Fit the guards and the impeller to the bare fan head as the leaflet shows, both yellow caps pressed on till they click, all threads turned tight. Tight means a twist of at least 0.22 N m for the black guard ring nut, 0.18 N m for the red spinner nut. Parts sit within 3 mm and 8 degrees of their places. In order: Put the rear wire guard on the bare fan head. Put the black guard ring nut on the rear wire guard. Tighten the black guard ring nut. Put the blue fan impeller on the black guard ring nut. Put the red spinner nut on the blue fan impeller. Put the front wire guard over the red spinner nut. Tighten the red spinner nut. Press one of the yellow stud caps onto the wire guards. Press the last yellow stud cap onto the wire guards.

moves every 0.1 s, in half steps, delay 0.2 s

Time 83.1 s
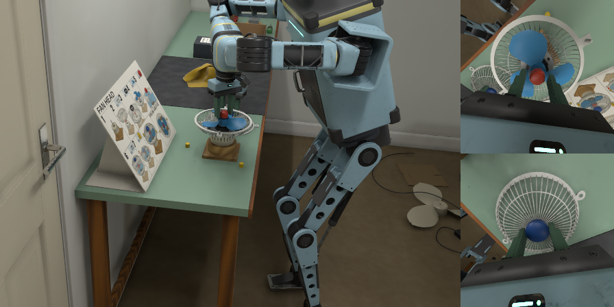C529 R514737754500600500407500536045e500651822 L507714698500600499425500434042e525634628

L500500500500388500500e501498498
L500500500500390500500
L500500500500390500500
L500500500500388500500e500496500
L500500500500388500500
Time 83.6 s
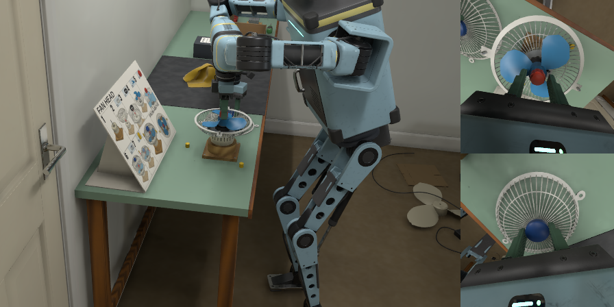C529 R514737754500600500407500536045e500651822 L507714698500600499519499402042e525633628

L500500500500390500500
L500500500500390500500
L500500500500388500500e501494503
L500500500500390500500
L500498500499390502500
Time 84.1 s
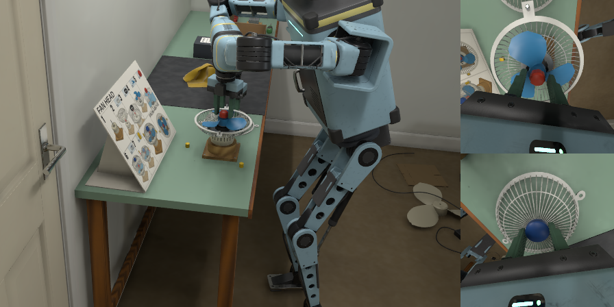C529 R514737754500600500407500536045e500651822 L507714698500600500594499466042e525633628

L503502499500390500500
L500500500500388500500e499496502
L500500500500388500500
L500498500500388500500
L500500500500390500500e500498500
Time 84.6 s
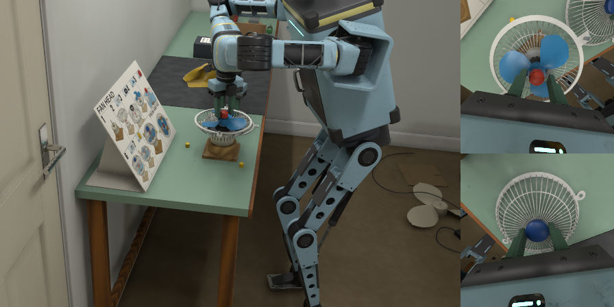C529 R514737754500600500407500536045e500651822 L508714698500600500577500564042e526632629

L500500500500390500500
L500500500500388500500e500494504
L500500500500388500500
L500500500500390500500
L500502500500390500500e498498504
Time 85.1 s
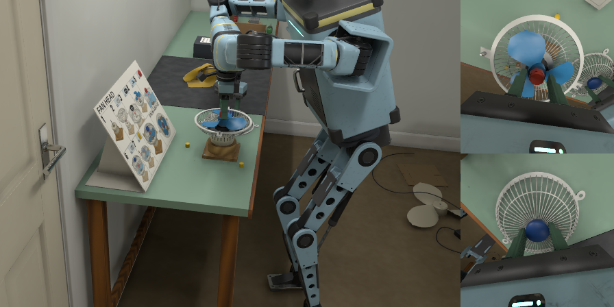C529 R514737754500600500407500536045e500651822 L508714698500600500484500599042e526632629

L500500500500390500500
L500500500500398500460
L500498500500440500460
L500500500500492500466
L500500500500548500500e500498500
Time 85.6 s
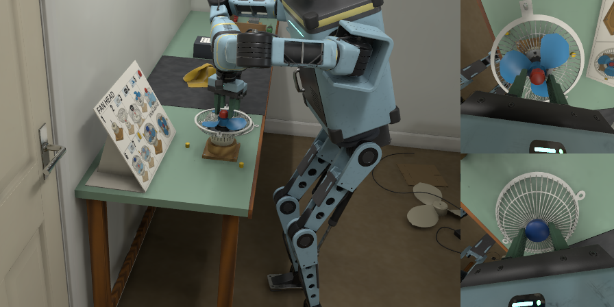C529 R514737754500600500407500536045e500651822 L507714698500600500408500538034e525631629

L500500500500588500500
L500500500500606500500
L500500500500608500500e500502500
L500500500500610500500
L499500502500610500500
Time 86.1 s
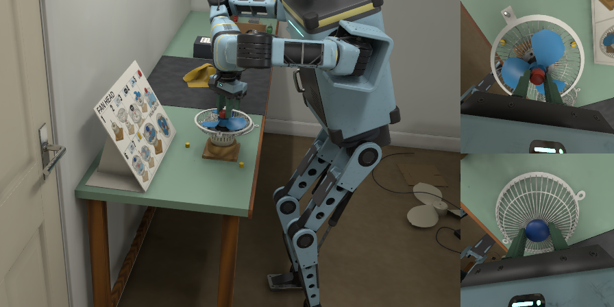C529 R514737754500600500407500536045e500651822 L508714698500600500434500576028e526632629

L499500502500610500500e499498502
L499500502500610500500
L499500502500610500500
L499500502500610500500
L498500504500610500500e499500502
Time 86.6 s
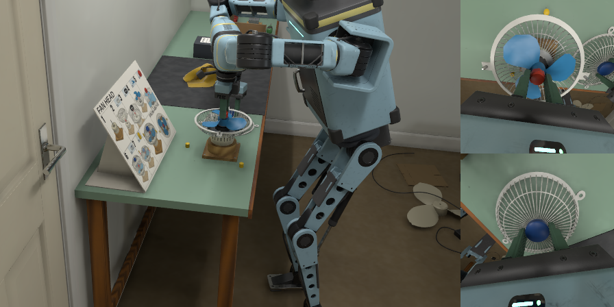C529 R514737754500600500407500536045e500651822 L508714698500600500531500595028e526632629

L500500504500608500500
L500500504500610500500
L500500504502610501500e500502500
L500500504502610501500
L500500504500610500500
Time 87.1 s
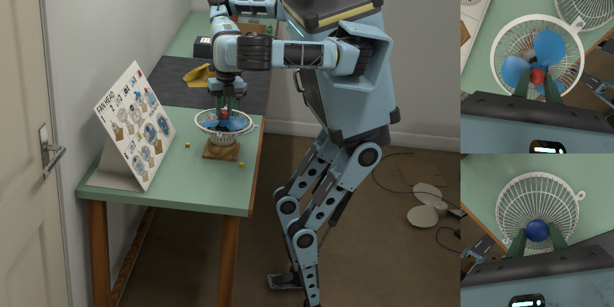C529 R514737754500600500407500536045e500651822 L507714698500600499597500524028e525633628

L502500505500610500500e499498502
L502500505502608501500
L503500504503608499500
L503500504501610498500e500500500
L503500504500610500500
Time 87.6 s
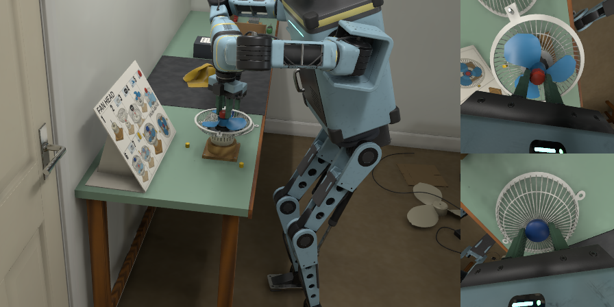C529 R514737754500600500407500536045e500651822 L507714698500600499571500430028e526633628

L503500504500610500500
L503500504501610498500
L504500502501610498500e500498500
L504500502500610500500
L504500502500604500513
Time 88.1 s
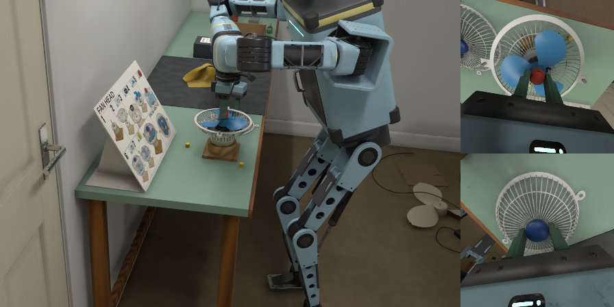C529 R514737754500600500407500536045e500651822 L507714698500600500476499403028e526634628

L504500502500568500500
L502500501500530500500
L500500500500510500500
hold
hold
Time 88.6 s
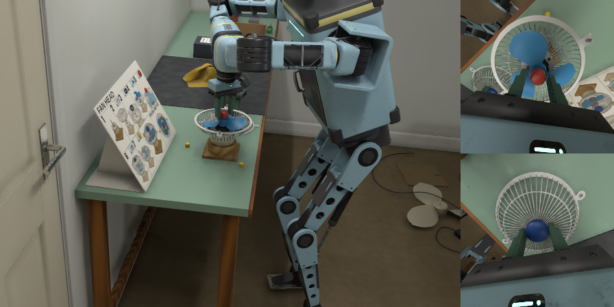C529 R514737754500600500407500536045e500651822 L508714698500600500418499443041e526634628

hold
hold
L500500500500454500500
L500500500500408500500e499494502
L500500500500390500500
L500500500500390500500
